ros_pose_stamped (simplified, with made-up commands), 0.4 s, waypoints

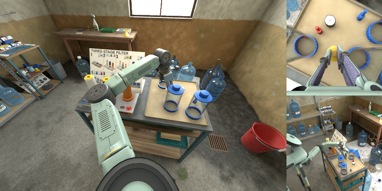R 764 -260 91, 5 -36 -93, -99 -16 1, 16. Camera 237 -10 557, 70 -9 -70, -12 -99 0
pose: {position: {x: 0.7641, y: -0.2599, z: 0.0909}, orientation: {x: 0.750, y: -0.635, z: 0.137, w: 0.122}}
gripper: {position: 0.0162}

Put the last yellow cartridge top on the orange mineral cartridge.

pose: {position: {x: 0.7620, y: -0.1620, z: 0.1621}, orientation: {x: 0.876, y: -0.458, z: 0.131, w: 0.074}}
gripper: {position: 0.0116}
